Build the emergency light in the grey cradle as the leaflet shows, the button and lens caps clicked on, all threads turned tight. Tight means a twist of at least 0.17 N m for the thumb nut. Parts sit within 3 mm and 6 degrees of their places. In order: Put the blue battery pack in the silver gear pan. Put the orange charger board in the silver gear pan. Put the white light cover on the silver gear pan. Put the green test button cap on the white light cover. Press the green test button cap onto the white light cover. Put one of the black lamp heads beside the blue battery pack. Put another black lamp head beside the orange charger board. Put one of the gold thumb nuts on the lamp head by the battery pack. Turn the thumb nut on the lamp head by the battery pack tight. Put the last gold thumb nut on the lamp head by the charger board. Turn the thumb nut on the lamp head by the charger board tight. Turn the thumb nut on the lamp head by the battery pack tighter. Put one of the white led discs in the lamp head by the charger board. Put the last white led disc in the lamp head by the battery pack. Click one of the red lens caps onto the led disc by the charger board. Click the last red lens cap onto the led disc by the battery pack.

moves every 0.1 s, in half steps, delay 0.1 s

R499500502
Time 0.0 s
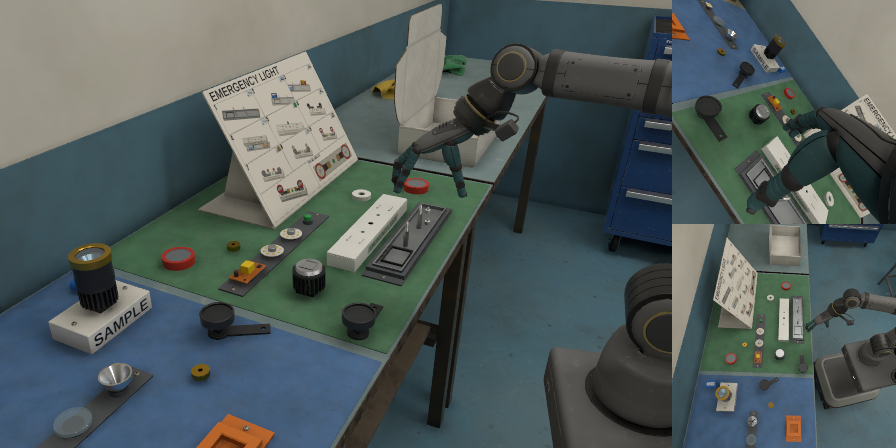C528 R540594459500600500402500521081t513490603i520589604m505590605e629554411

hold
Ri501500500
Rm501500500
Ri502500500m502500500
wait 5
R499496502
R499490502e500490500
R500478500e500478500
R500464500e500462500
R500452500e500452500
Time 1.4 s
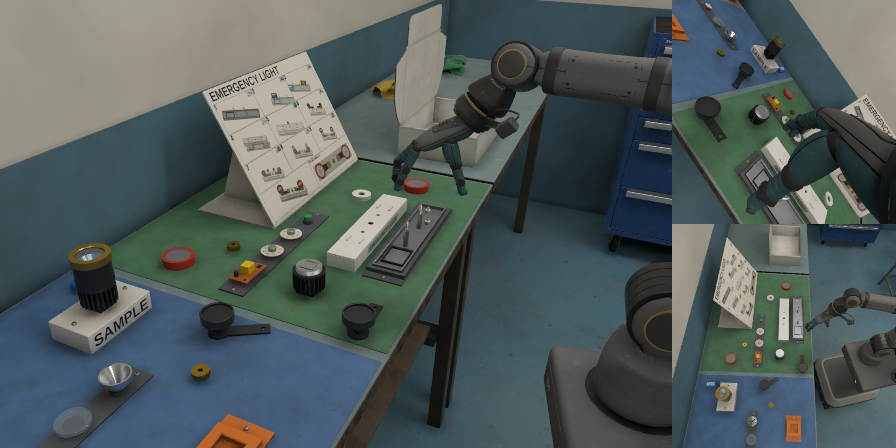C528 R540593459500600500402500521081t513490603i520589604m505590605e629553411

R499440502e499446502
R499434502e499444502
R499434502e499444502
R499438502e498444499
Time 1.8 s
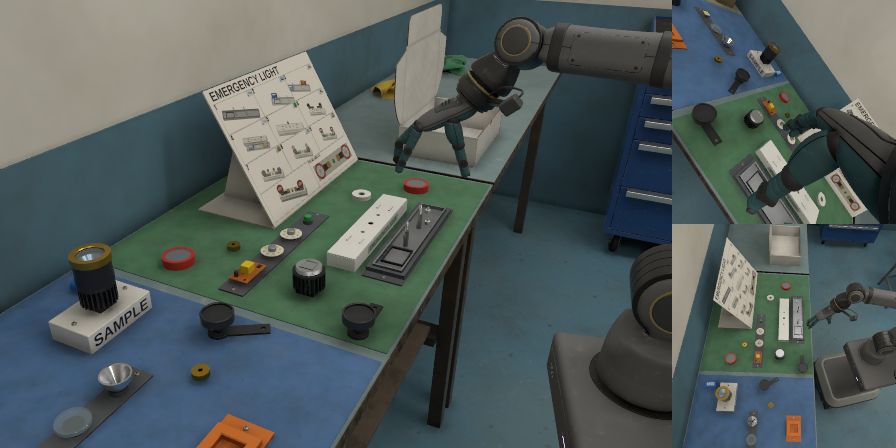C528 R540584459500600500402500521081t513490603i520589604m505590605e629545411

R497444500e500444500
R497444500e500444500
R497444500e500444500
R499444502e500444500
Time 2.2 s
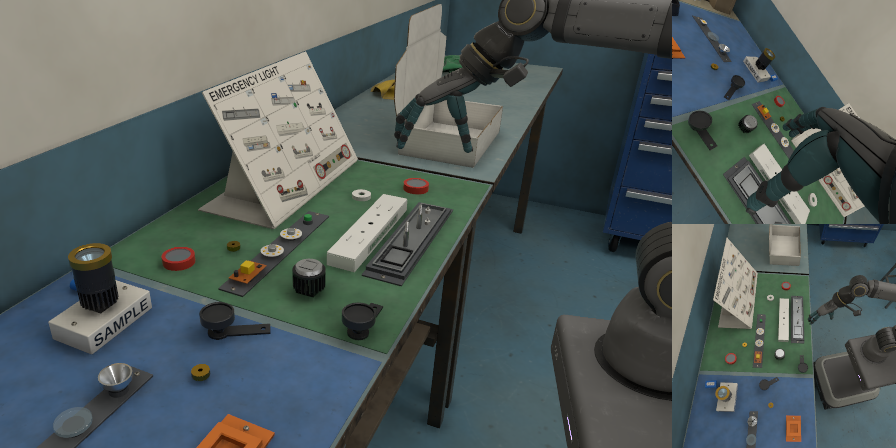C528 R540574459500600500402500521081t513490603i520589604m505590605e629534411

R499446502e500444500
R499446502e500444500
R499446502e500444500
R499444502e500444500
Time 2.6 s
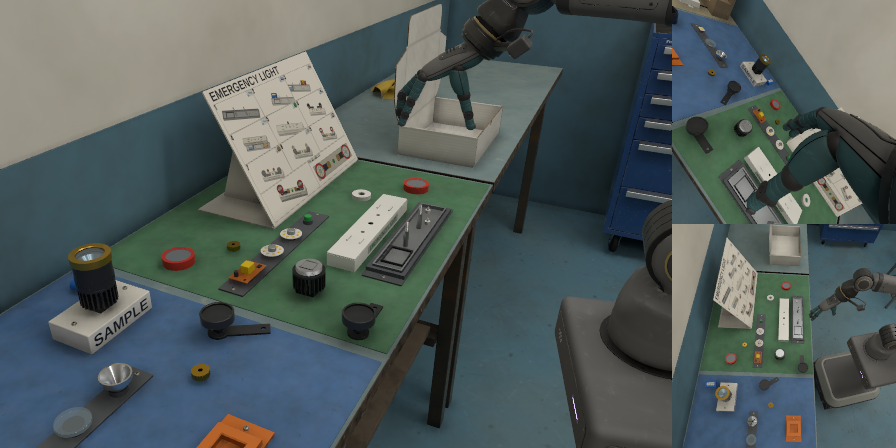C528 R540566459500600500402500521081t513490603i520589604m505590605e629528411

R499444502e500444500
R499444502e500444500
R499444502e500444500
R499444502e500444500
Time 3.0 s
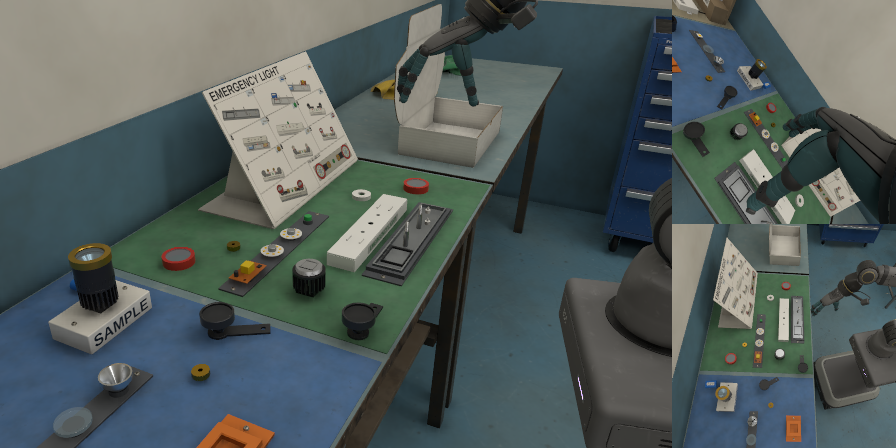C528 R540557459500600500402500521081t513490603i520589604m505590605e629519411

R500444500e500444500
R500444500e500444500
R500444500e500444500
R499448502e500444500
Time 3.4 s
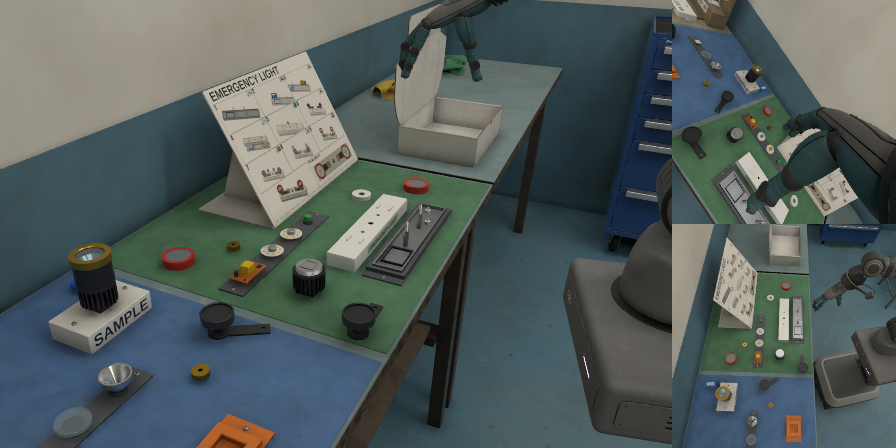C528 R540547459500600500402500521081t513490603i520589604m505590605e629508411

R499454502e500444500
R499466502e500452500
R499478502e500468500
hold
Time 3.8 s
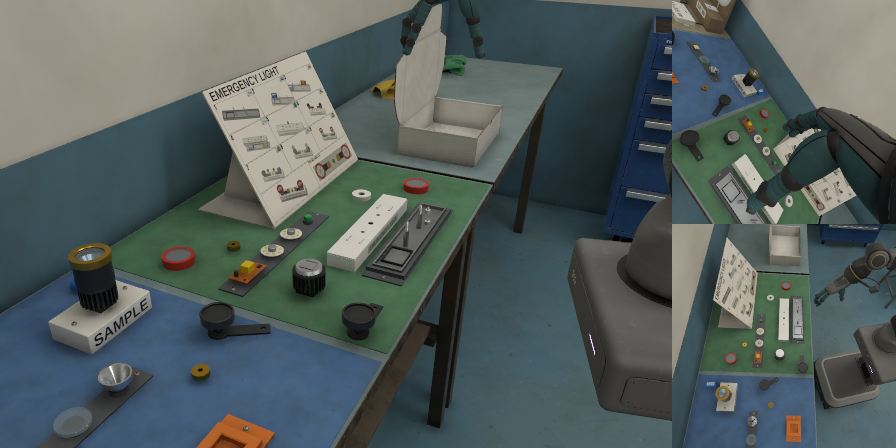C528 R540541459500600500402500521081t513490603i520589604m505590605e629501411

hold
hold
hold
R494502498501498498500
R480510490502488497500
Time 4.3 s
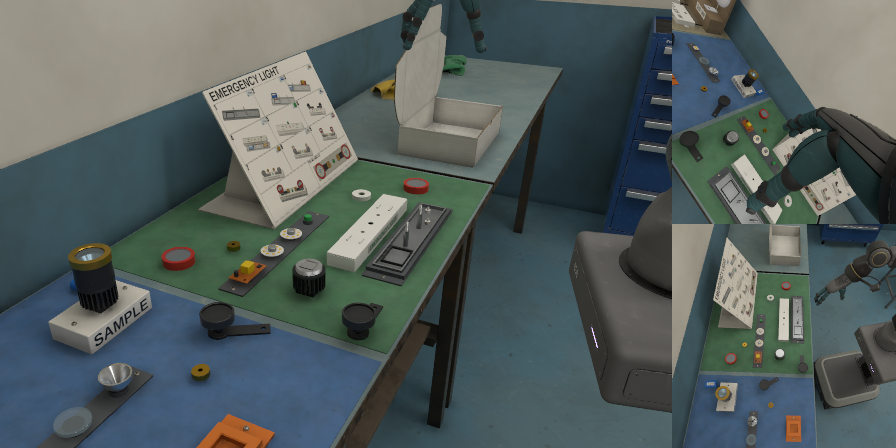C528 R540539459500600500402500521081t513490603i520589604m505590605e629499411

R456526475508472493500
R428546456511450489500
R399570431517428485500
R379594405518408484500
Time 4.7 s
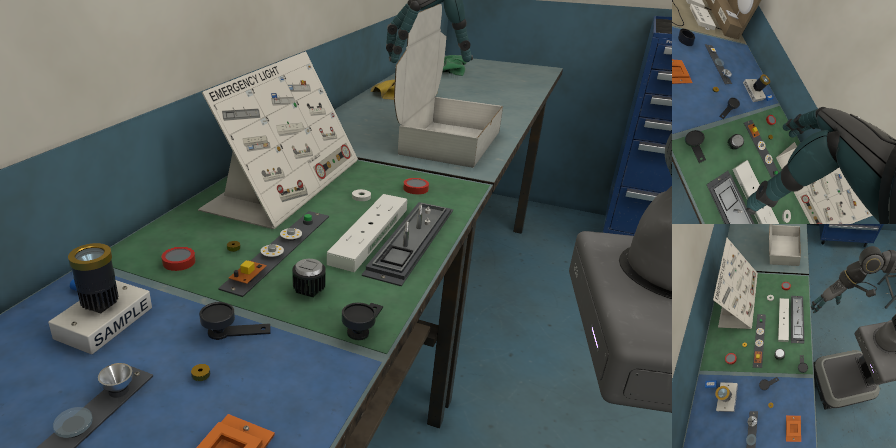C528 R533544455504600505400503505081t513490603i520589604m505590605e626499413

R367616378518394486500
R367636352515382491500
R376652331508376496500e357530523
R394662315502376501500
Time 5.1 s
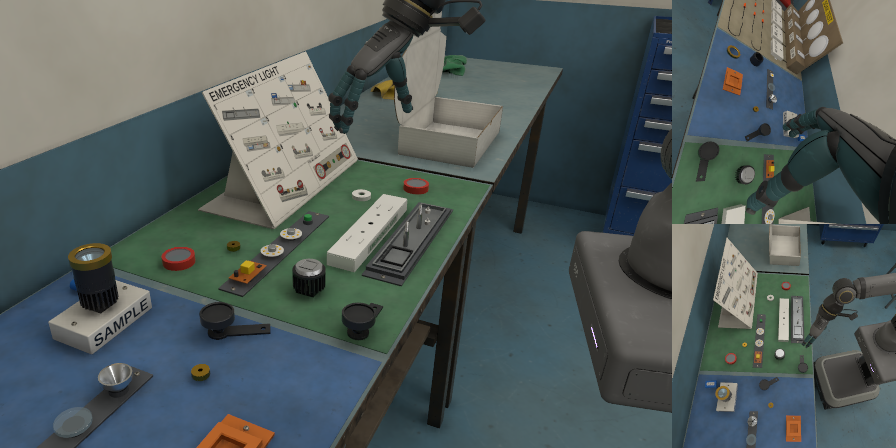C528 R513562436505598517414513451081t513490603i520589604m505590605e607499417

R416662309494384508500
R441650311487394513500
R462632325483410515500e396562500
R478608350482426514500
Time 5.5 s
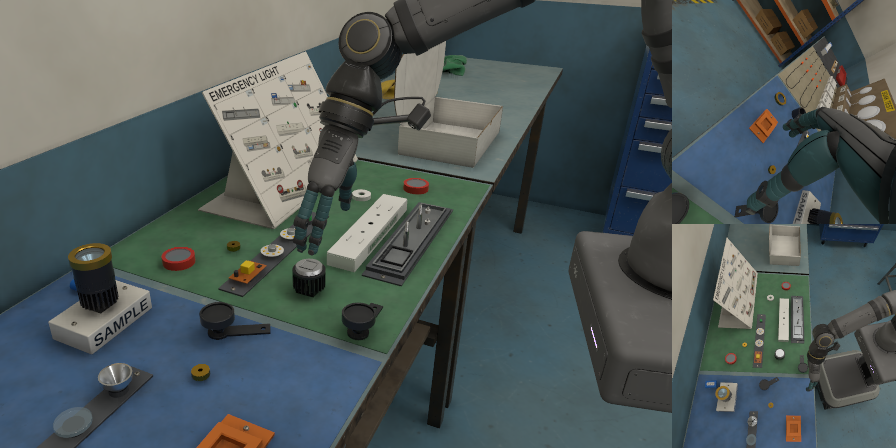C528 R500587406492599514460510409081t513490603i520589604m505590605e585506420

R490582383484446510500
R497554423488464509500
R499528459
hold
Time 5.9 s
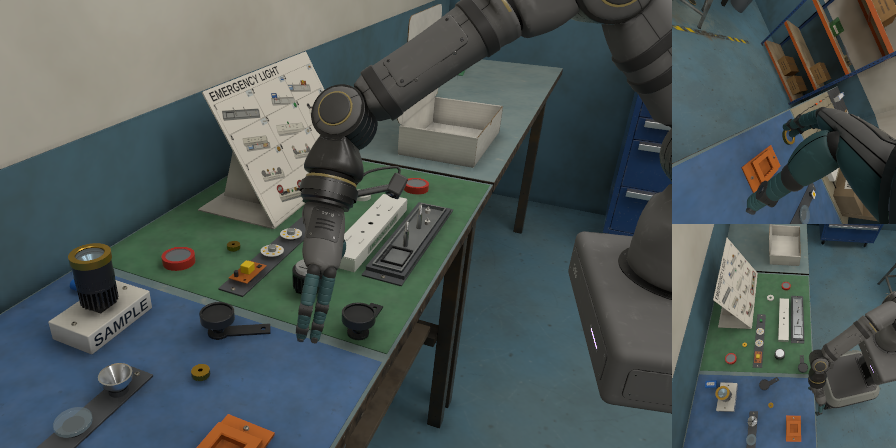C528 R497600388484599503488501401081t513490603i520589604m505590605e574514419

hold
hold
R500498503
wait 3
R500498503
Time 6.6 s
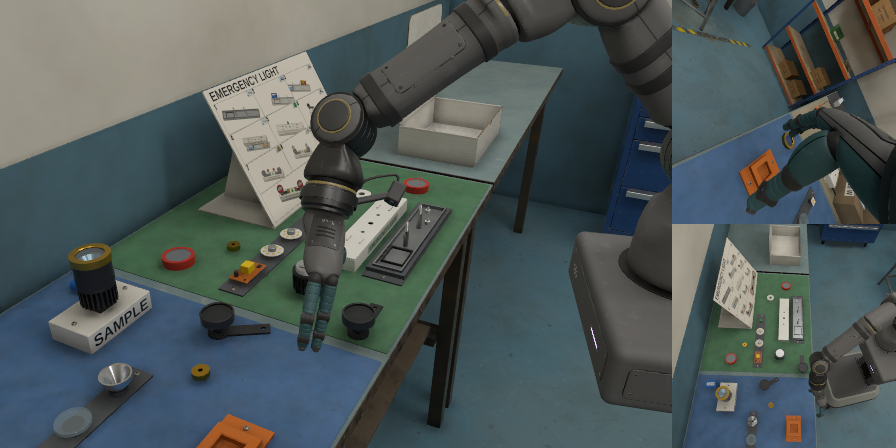C528 R497601386483598502490500401081t513490603i520589604m505590605e573515419

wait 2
R500498503 B503500499
B510499495
B522497490
B534494484
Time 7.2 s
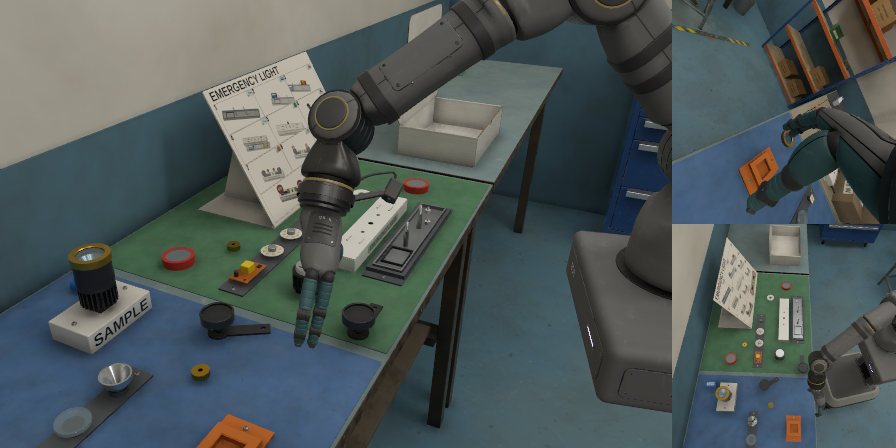C528 R496600388483598502489500401081t513490603i520589604m505590605e572515420

B545493480
B554491475
B562490472
B567489469
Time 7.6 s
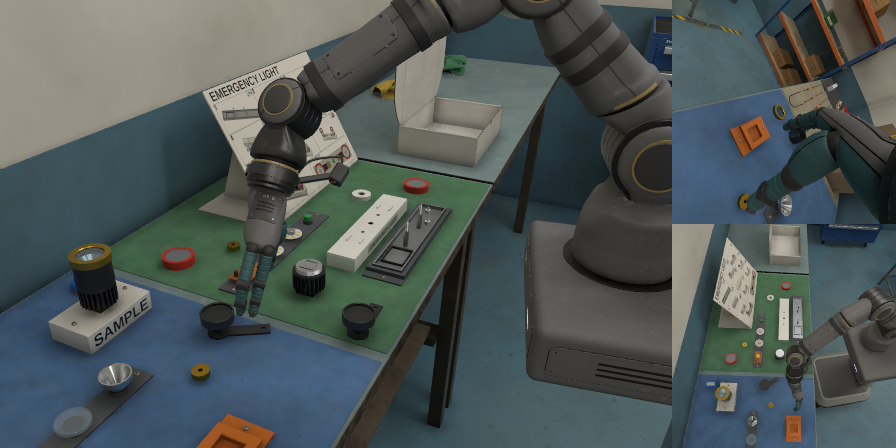C528 R477600404483598503483500401081t513490603i520589604m505590605e556515429

B570489468
B570489468
B569489468
B565489470
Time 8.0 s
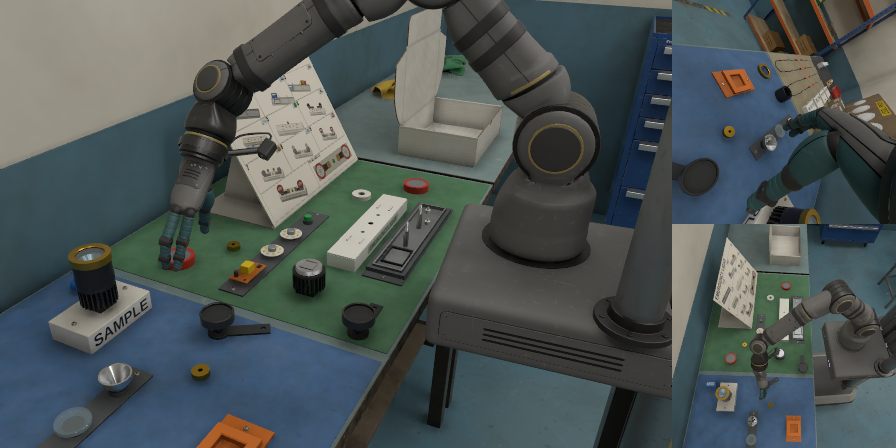C528 R447601431483599505473500404081t513490603i520589604m505590605e527515451

B559490473
B551492477
B542494480
B531495485
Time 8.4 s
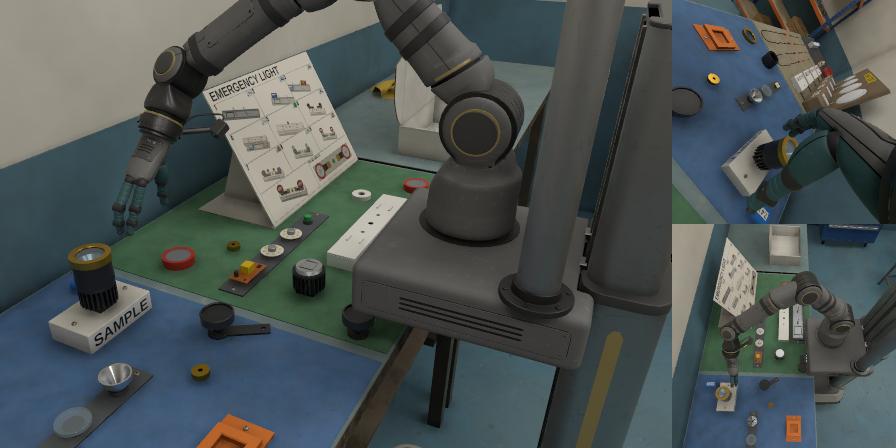C528 R430601450484599506467500405081t513490603i520589604m505590605e513515463

B519497491
hold
hold
hold
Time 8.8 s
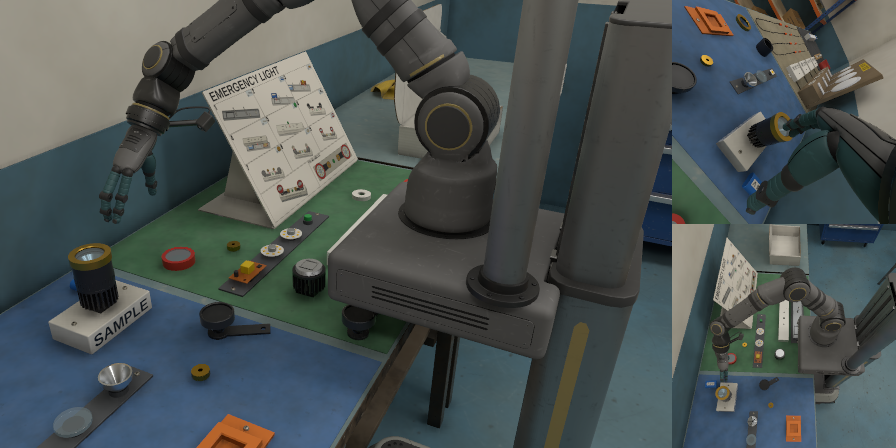C528 R425601457484599506465500406081t513490603i520589604m505590605e506515470

hold
hold
R473502505t500503501i500494501m500496500
R445508508t500509501i500488501m500491500
